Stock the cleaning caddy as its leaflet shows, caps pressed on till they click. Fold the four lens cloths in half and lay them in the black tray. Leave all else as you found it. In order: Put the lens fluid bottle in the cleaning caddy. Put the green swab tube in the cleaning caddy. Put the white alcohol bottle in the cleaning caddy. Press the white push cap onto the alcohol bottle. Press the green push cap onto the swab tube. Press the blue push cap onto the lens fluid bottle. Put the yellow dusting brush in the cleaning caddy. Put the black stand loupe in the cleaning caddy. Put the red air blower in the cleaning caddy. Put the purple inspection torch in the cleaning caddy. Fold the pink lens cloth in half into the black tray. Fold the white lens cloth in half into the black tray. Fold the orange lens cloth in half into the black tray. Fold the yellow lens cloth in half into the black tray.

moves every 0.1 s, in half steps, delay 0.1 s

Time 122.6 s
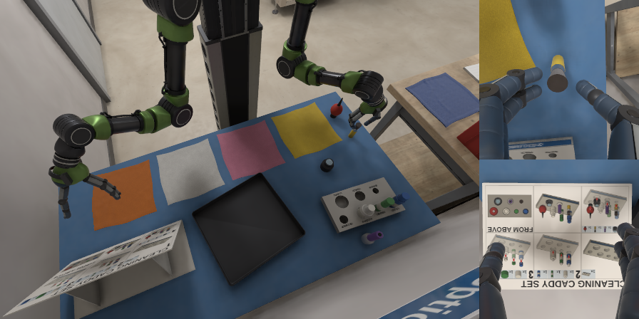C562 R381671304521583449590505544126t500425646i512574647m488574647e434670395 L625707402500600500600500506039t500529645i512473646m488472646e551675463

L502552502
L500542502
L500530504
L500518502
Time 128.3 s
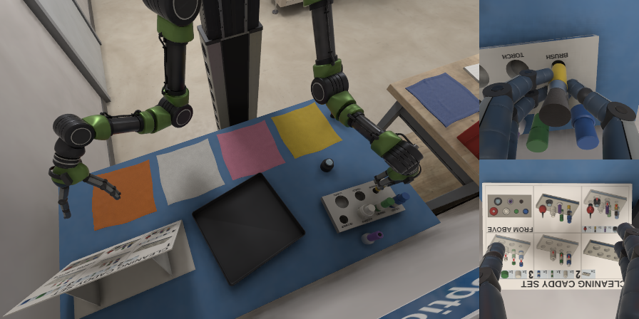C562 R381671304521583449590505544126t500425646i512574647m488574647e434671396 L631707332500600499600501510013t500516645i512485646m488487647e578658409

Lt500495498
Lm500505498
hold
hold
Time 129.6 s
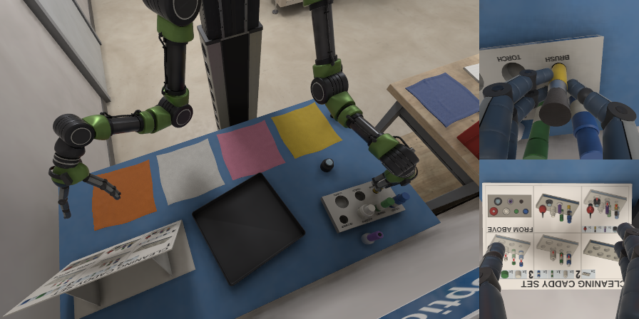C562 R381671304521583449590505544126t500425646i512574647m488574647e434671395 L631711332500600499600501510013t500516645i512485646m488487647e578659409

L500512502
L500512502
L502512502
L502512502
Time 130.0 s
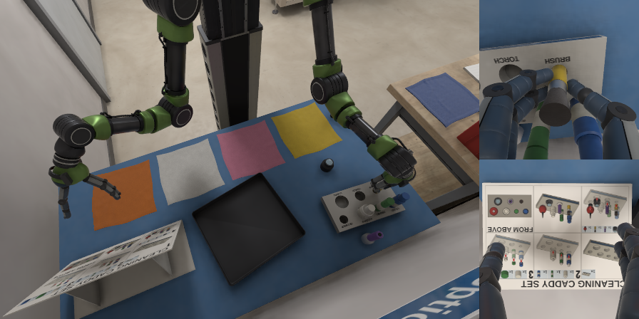C562 R381671304521583449590505544126t500425646i512574647m488574647e434671395 L631713332500600499600501510013t500516645i512485646m488487647e578659409

L502510502
L500508502
hold
hold
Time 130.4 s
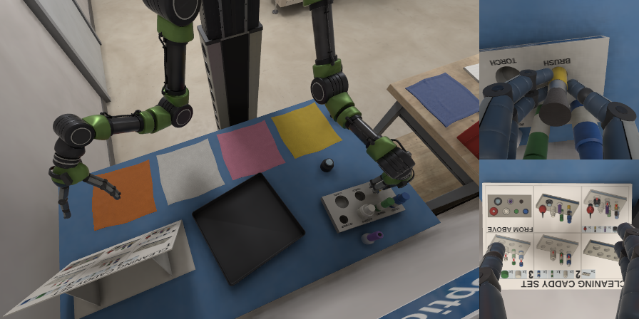C562 R381671304521583449590505544126t500425646i512574647m488574647e434671395 L631715331500600499600501510013t500516645i512485646m488487647e578659409

hold
Lt500496499m500504499
Lt500499500i500501500m500501500
Lt500501500i500499500m500499500
Lt500502500i500498500m500498500
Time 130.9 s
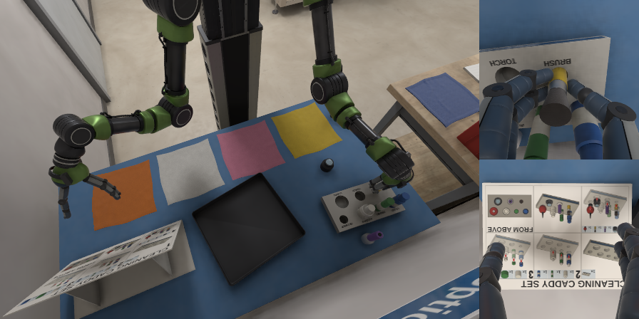C562 R381671304521583449590505544126t500425646i512574647m488574647e434671395 L631715331500600499600500510014t500517645i512484647m488486647e578659409

Lt500503500i500496500m500497500
Lt500504500i500495500m500496500
Lt500512500i500488500m500486500
Lt500510500i500490500
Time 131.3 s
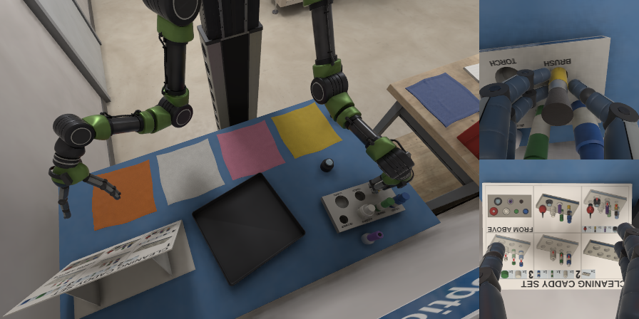C562 R381671304521583449590505544126t500425646i512574647m488574647e434671395 L631715331500600499600501510022t500521645i512480647m488482647e578659409

Lm500491499
hold
hold
Lm500499500
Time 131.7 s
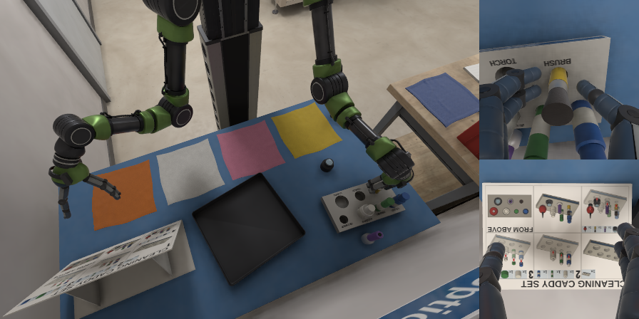C562 R381671304521583449590505544126t500425646i512574647m488574647e434671395 L631715331500600499600501510041t500530645i512471647m488471646e578659409

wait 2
L502492504
L500482504
L500466506
L500452506
L499436508
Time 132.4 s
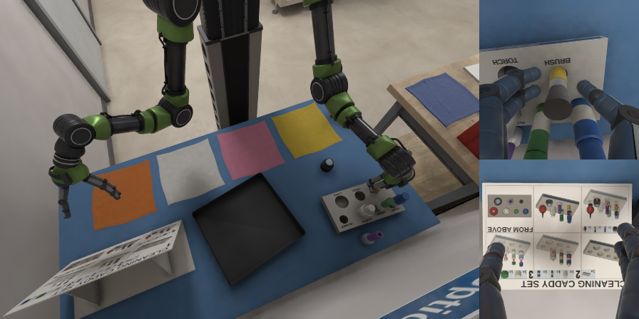C562 R381671304521583449590505544126t500425646i512574647m488574647e434671395 L631712332500600499600500510041t500530645i512471647m488471646e578659410

L495426512t500504500i500496500m500496500
L476432524t500512500i500488500m500488500
L453450538
L434474551t500508500
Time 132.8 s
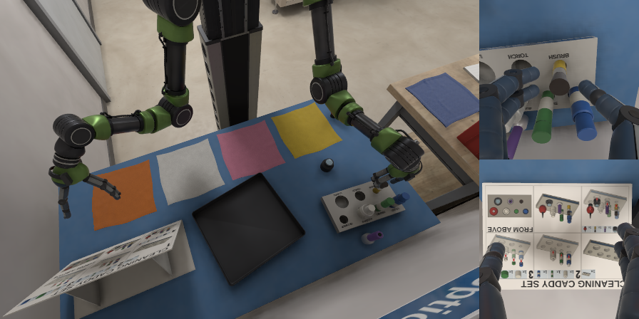C562 R381671304521583449590505544126t500425646i512574647m488574647e434671395 L629700334500600499600500510055t500537646i512465647m488465647e576661412

L425490556500502500500
L421500558
L421502558502502502500
L421504558502502502500
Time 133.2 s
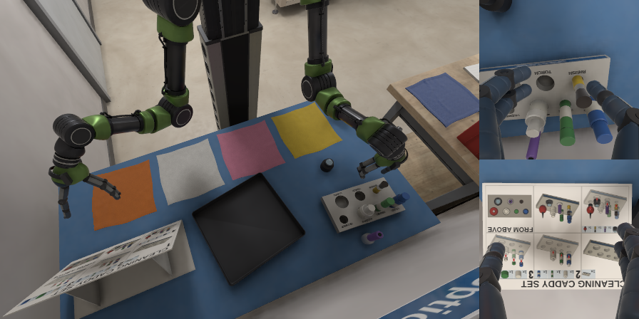C562 R381671304521583449590505544126t500425646i512574647m488574647e434671395 L617698342500600498600500509065t500542646i512460647m488460646e570666420

L421504560
L419504560502502500500
L421504560502502500500
L425512556
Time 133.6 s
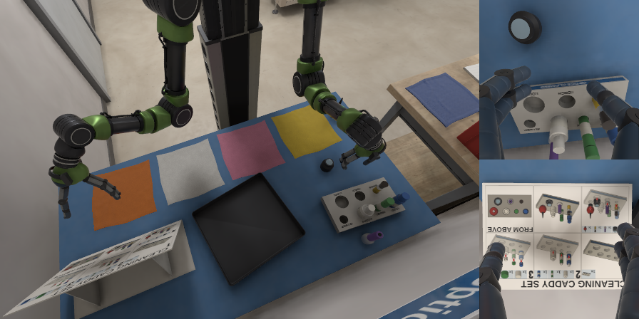C562 R381671304521583449590505544126t500425646i512574647m488574647e434670395 L603699352500600499600500508065t500542646i512460647m488460646e564670430

L434522549500502500500
L449534538
L466542525
L483540517
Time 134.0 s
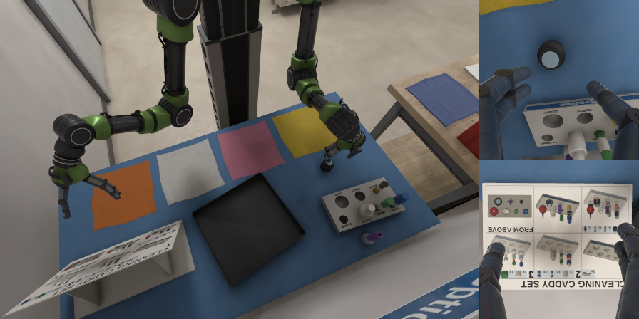C562 R381671304521583449590505544126t500425646i512574647m488574647e434670395 L591703361500600499600500507065t500542646i512460647m488460646e559674442

L491532509
L496518506
hold
hold
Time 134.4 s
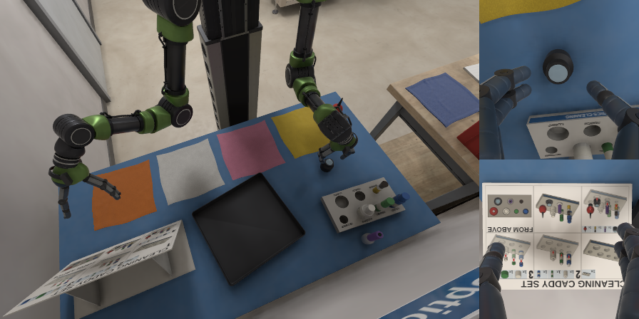C562 R381671304521583449590505544126t500425646i512574647m488574647e434670395 L589708362500600499600500507065t500542646i512460647m488460646e558674444

hold
L502504502t500496500i500504500m500504500
L502512502t500495500i500505500m500505500
L502522502t500495500i500505500m500505500
L502528502t500498500i500501500m500501500
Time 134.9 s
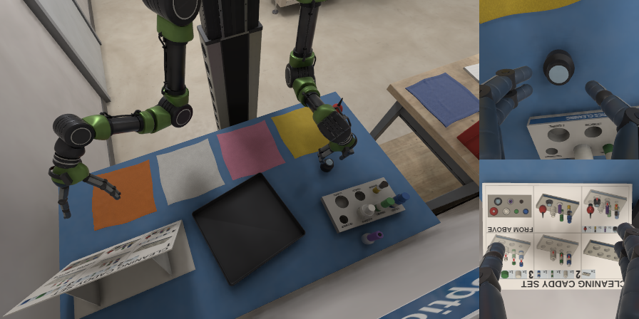C562 R381671304521583449590505544126t500425646i512574647m488574647e434670395 L589709362500600499600500507058t500538646i512463647m488463647e558674444

L502532504t500495499i500504499m500504499
L502532504t500498500i500502500m500501500
L502528504502502500500t500495500i500504500m500504500
L502522502t500501500i500501500m500500501
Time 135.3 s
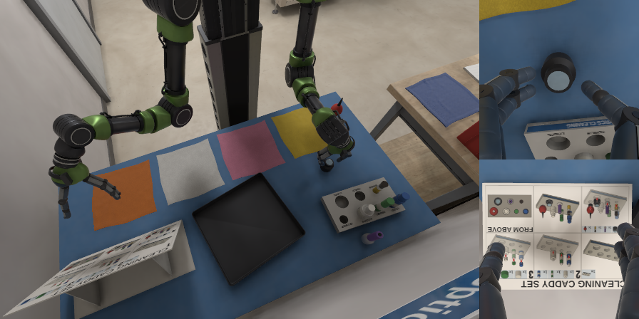C562 R381671304521583449590505544126t500425646i512574647m488574647e434670395 L589715362500600500600500507052t500534645i512466646m488466646e558674445

Lt500501500
L502506502i500499500
hold
hold
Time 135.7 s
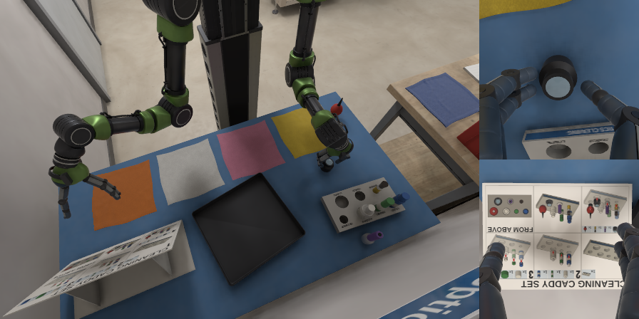C562 R381671304521583449590505544126t500425646i512574647m488574647e434670395 L589717362500600500600500506051t500535645i512467646m488466647e558674445

hold
Lt500495500i500505500m500506500
hold
Lt500495500i500505500m500506500
Lt500495500i500505500m500506499
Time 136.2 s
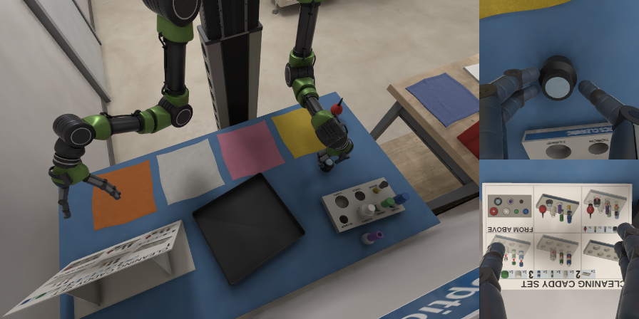C562 R381671304521583449590505544126t500425646i512574647m488574647e434670395 L589717362500600500600500506042t500530645i512471647m488471647e558674445

Lt500495500i500505500m500506499
Lt500495500i500505500m500506500
Lt500500501i500505500m500500501
Lt500499500i500501500m500501500
Lt500495499i500502500m500503499
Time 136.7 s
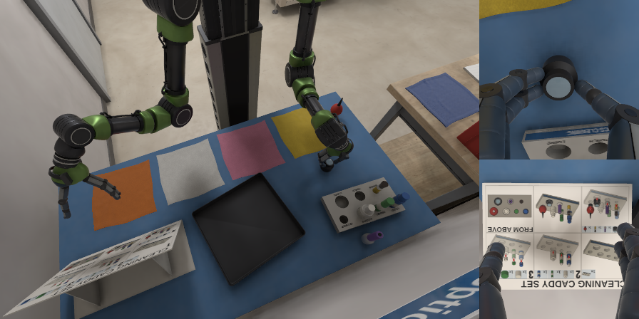C562 R381671304521583449590505544126t500425646i512574647m488574647e434670395 L589717362500600500600500506034t500527646i512475647m488475647e558674445

Lt500491497i500504498m500506498
Lt500493498i500504499
Lt500493498i500505498
Li500506499m500506499
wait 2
L502492502t500493498m500507498
L502482500
L502466500
L502452498t500492498i500506498
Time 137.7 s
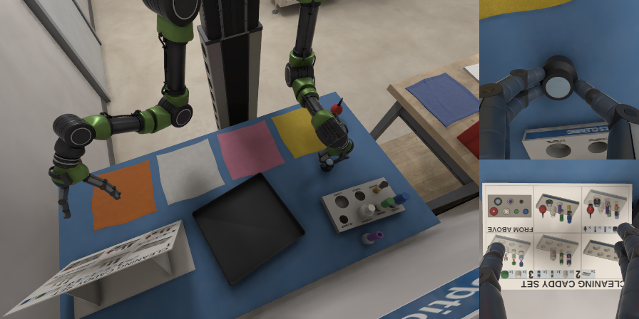C562 R381671304521583449590505544126t500425646i512574647m488574647e434670395 L589716362500600500600500506033t500526645i512475647m488475647e558674445

L503438488500498500500
L506432472
L510446447500494500500m500507498
L512466425500492502500i500507499
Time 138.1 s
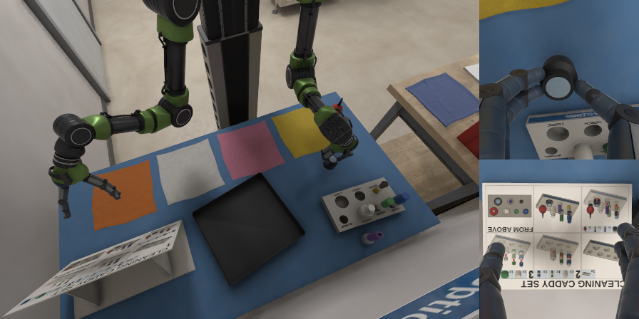C562 R381671304521583449590505544126t500425646i512574647m488574647e434670395 L589706359500600500600500507033t500526645i512476646m488475647e559673438

L515484411500490502500
L516492405498490500500t500491498m500508498
L516496405498490500500i500507498
L514496405498490500500
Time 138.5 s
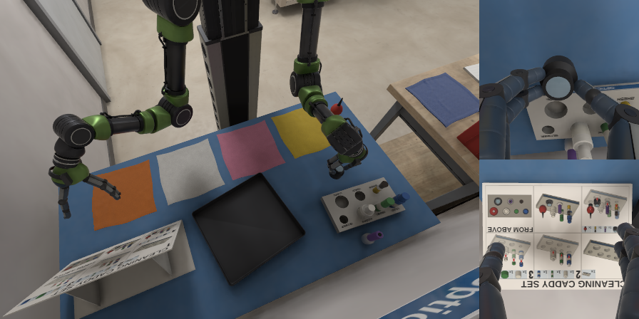C562 R381671304521583449590505544126t500425646i512574647m488574647e434670395 L592703345499600501599501512033t500526645i512476647m488475647e561669426

L514496407498490500500
L513498411498490500500
L512506427498492500500
L511516445500494500500
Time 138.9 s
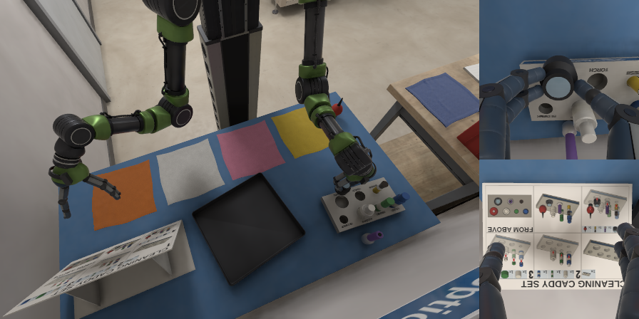C562 R381671304521583449590505544126t500425646i512574647m488574647e434671396 L594703327500600500598500518033t500526645i512476647m488475647e564660407

L507522468
L505522486
L502514496
L502506502498500500500
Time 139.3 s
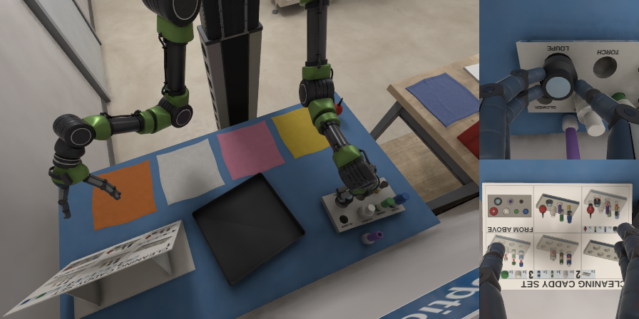C562 R381671304521583449590505544126t500425646i512574647m488574647e434671396 L595707321500600501598500520033t500526645i512476647m488475647e565657403

hold
hold
hold
hold
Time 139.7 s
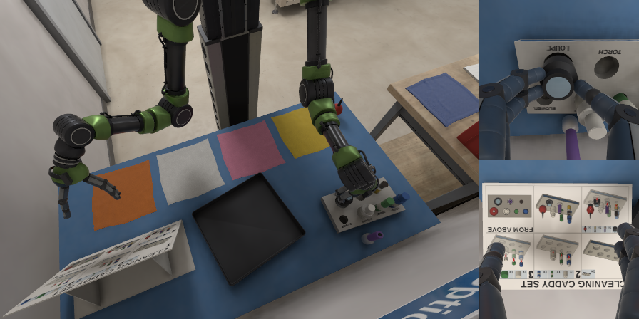C562 R381671304521583449590505544126t500425646i512574647m488574647e434671396 L595707321500600500598500520033t500526645i512476647m488475647e565657403

hold
L502498502
L502496502
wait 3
L500502502
L500506504
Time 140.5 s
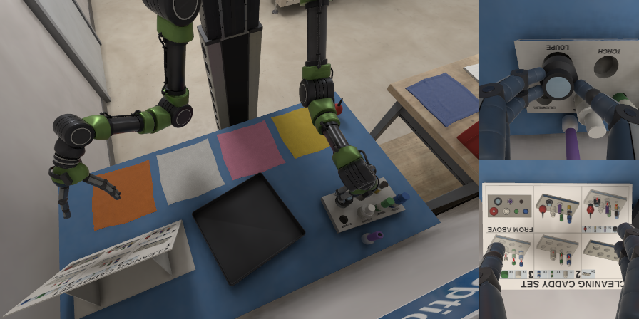C562 R381671304521583449590505544126t500425646i512574647m488574647e434671396 L595707321500600500598500520033t500526645i512476647m488475647e565657403

L500510504
L500512504
L500512502
L500512502
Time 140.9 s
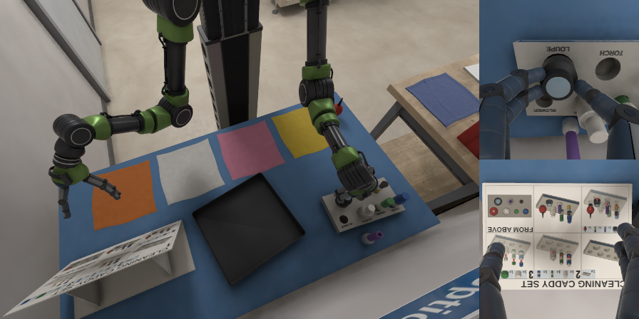C562 R381671304521583449590505544126t500425646i512574647m488574647e434671396 L595709321500600500598500520033t500526645i512476647m488475647e565657403

L500512502
L502514502
L502514502
L502514502
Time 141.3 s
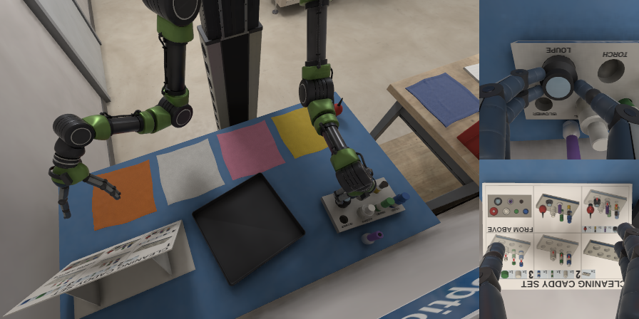C562 R381671304521583449590505544126t500425646i512574647m488574647e434671396 L595712321500600500598500520033t500526645i512476647m488475647e565657403

L502512502
L500512504
L500512504
L500512504
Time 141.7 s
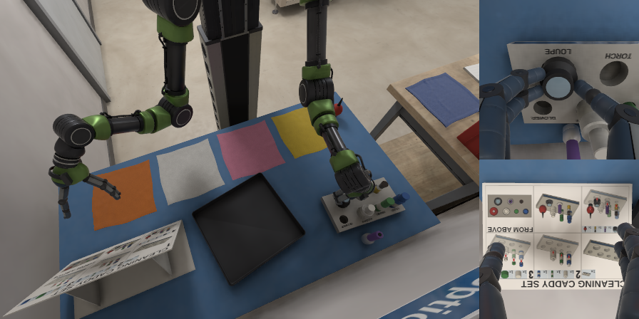C562 R381671304521583449590505544126t500425646i512574647m488574647e434671396 L595714321500600500598500520033t500526645i512476647m488475647e565657403

hold
hold
L502500502
hold
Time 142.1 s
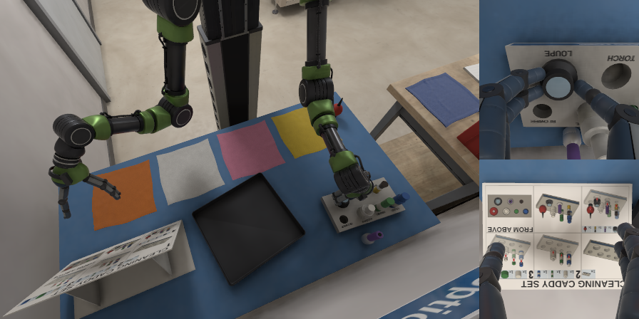C562 R381671304521583449590505544126t500425646i512574647m488574647e434671396 L595715321500600500598500520033t500526645i512476647m488475647e565657403

hold
Lt500493499i500505499m500506499
Lt500498500i500502500m500502500
Lt500501500i500499500m500499500
Lt500502500i500498500m500498500
Lt500503500i500497500m500497500
Lt500504500i500496500m500496500
Lt500507500i500492500m500493500
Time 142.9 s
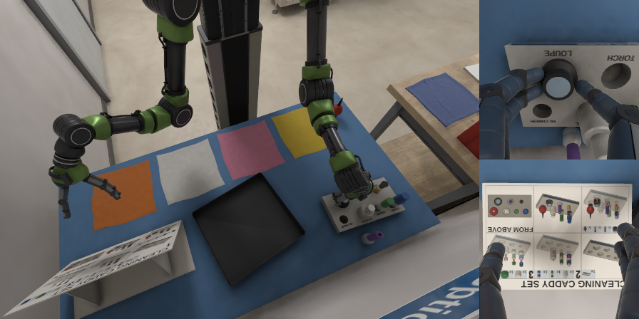C562 R381671304521583449590505544126t500425646i512574647m488574647e434671396 L595715321500600500598500520037t500528646i512474647m488473647e565657403

hold
hold
hold
hold
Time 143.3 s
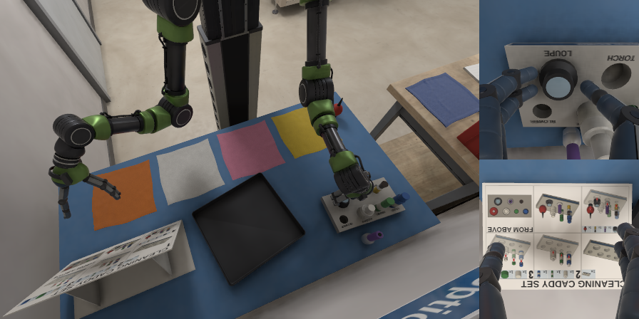C562 R381671304521583449590505544126t500425646i512574647m488574647e434671396 L595715321500600500598500520051t500535646i512466647m488466647e565657403

hold
L500490504
L500480506
L499464508
L499454514t500504500i500497500m500496500
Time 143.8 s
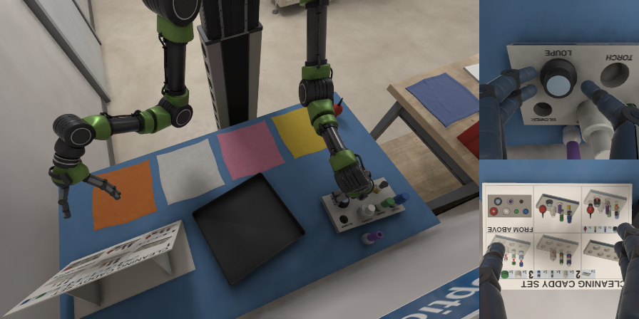C562 R381671304521583449590505544126t500425646i512574647m488574647e434671396 L595713321500600500598500520051t500535646i512466647m488466647e564657404

L504446530t500512500i500488500m500488500
L510448551500498500500t500516500i500484500m500484500
L518462572500496500500
L525476586500496500500
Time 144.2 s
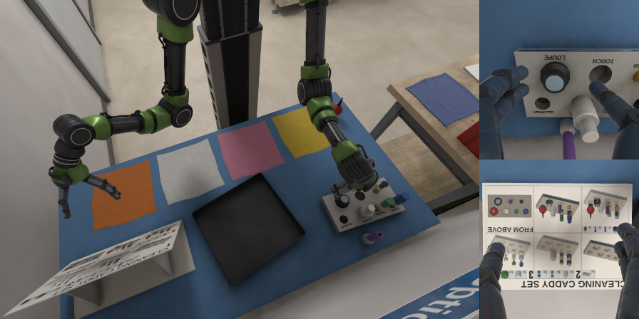C562 R381671304521583449590505544126t500425646i512574647m488574647e434671396 L596704328500600499598500521080t500549646i512452647m488452647e564661409

L528488595500496500500
L530492599500494500500
L530494599
L530494599502494500500
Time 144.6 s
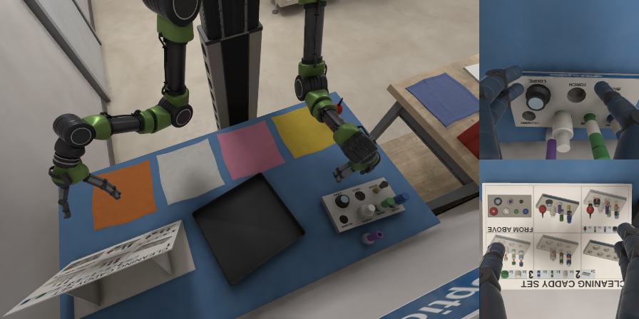C562 R381671304521583449590505544126t500425646i512574647m488574647e434671395 L601702344500600499597500524084t500551646i512450647m488450647e564668422

L530494599
L532492597502496500500
L532492597500496500500
L530494599500494500500
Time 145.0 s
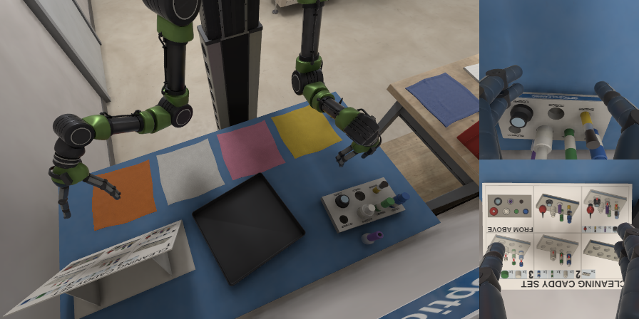C562 R381671304521583449590505544126t500425646i512574647m488574647e434670395 L605701359500600499597500526084t500551646i512450647m488450647e564671432

L530494599
L530494599502494500500
L530492597
L530494597500496500500
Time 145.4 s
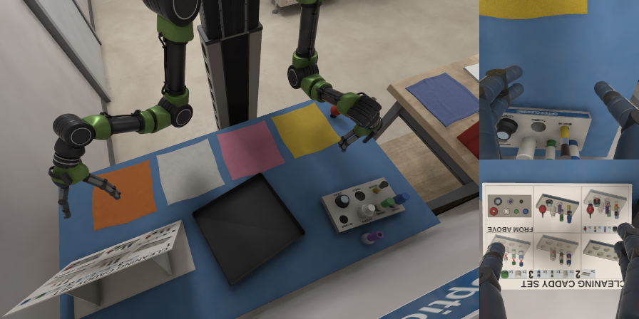C562 R381671304521583449590505544126t500425646i512574647m488574647e434670395 L611700378499600500596501530084t500551646i512450647m488450647e561674446

L530494599500496500500
L528494599500494500500
L522494598
L516496596502496498500
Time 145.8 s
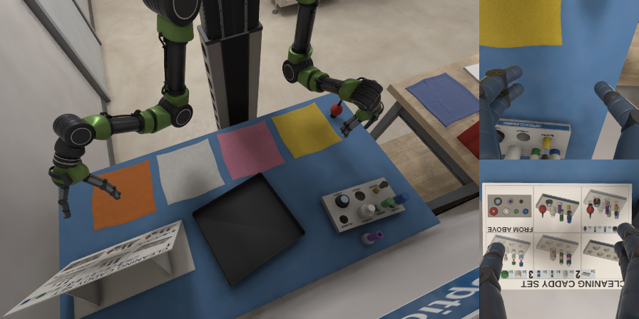C562 R381671304521583449590505544126t500425646i512574647m488574647e434670395 L616699394499600499595501532084t500551646i512450647m488450647e557675457

L509500589502496498500
L501502582
L494504578
L490504573
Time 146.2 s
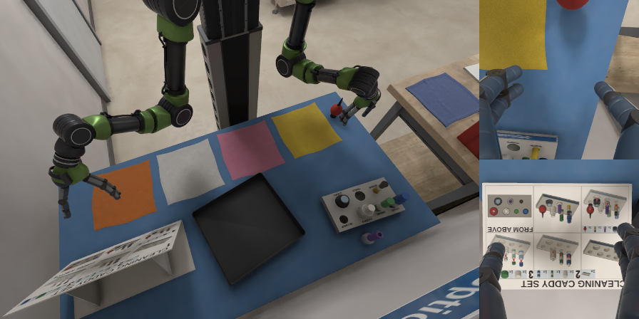C562 R381671304521583449590505544126t500425646i512574647m488574647e434670395 L617699409500600500594500534084t500551646i512450647m488450647e550674466

L486506571
L482508571
L480508571
L479508566
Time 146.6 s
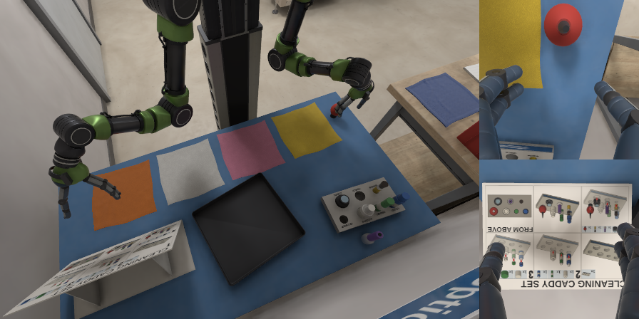C562 R381671304521583449590505544126t500425646i512574647m488574647e434670395 L614701421500600500594500534084t500551646i512450647m488450647e541672474

L484504547
hold
hold
hold
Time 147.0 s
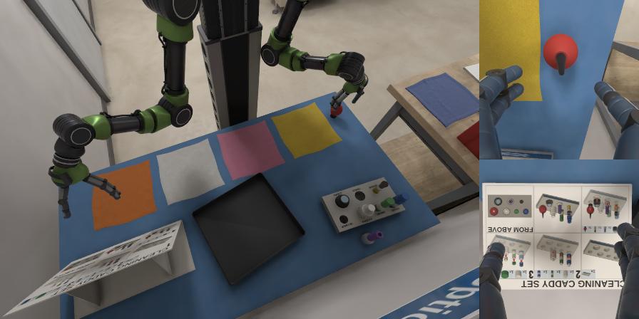C562 R381671304521583449590505544126t500425646i512574647m488574647e434670395 L612701426500600500594500534084t500551646i512450647m488450647e535671477

hold
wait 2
L500502502
hold
hold
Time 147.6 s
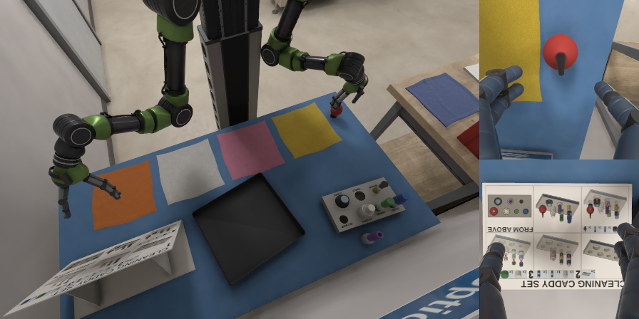C562 R381671304521583449590505544126t500425646i512574647m488574647e434670395 L612701426500600500594500534084t500551646i512450647m488450647e535671477

hold
L502502504500498500500t500497500i500503500m500503500
L500502504500494500500t500496500i500504500m500504500
L499504508500488500500t500496500m500504500
L499506510498482500500t500496500i500504500m500504500
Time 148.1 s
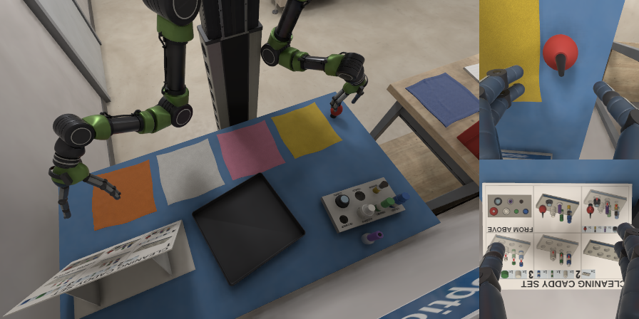C562 R381671304521583449590505544126t500425646i512574647m488574647e434670395 L612702426500600500593500536079t500549646i512453647m488453647e536671477

L497510512498476500500i500502500m500502500
L497512514500470500500i500502500m500502500
L497514516500464500500t500497500i500502500m500502500
L497514518500462500500t500500499i500500499m500500499
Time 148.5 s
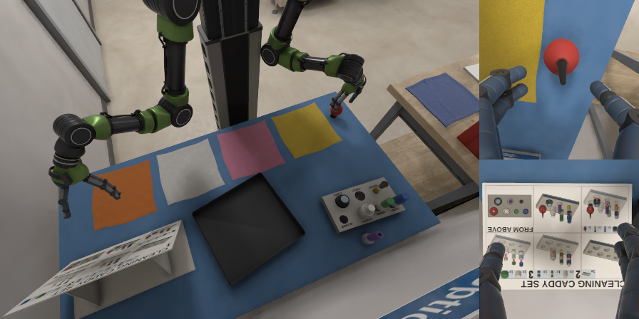C562 R381671304521583449590505544126t500425646i512574647m488574647e434670395 L611703428500600500587500549073t500546646i512455647m488455647e536671477

L497516518500462502500i500501500m500501500
L497516516500462502500t500501500
L497514514500466500500
L497514510500470500500
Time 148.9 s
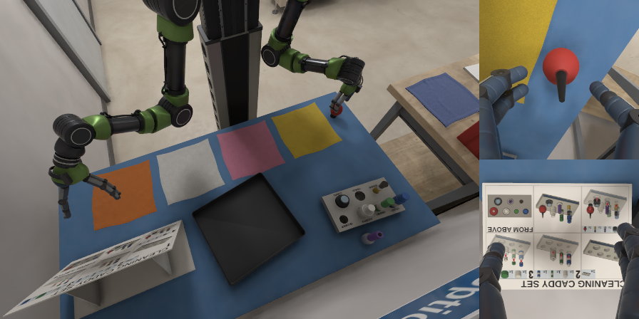C562 R381671304521583449590505544126t500425646i512574647m488574647e434670395 L610706431500600499574501568072t500545645i512456647m488456647e536671476

L497520510500480500500
L499528510500488500500
L499534508
L500538504
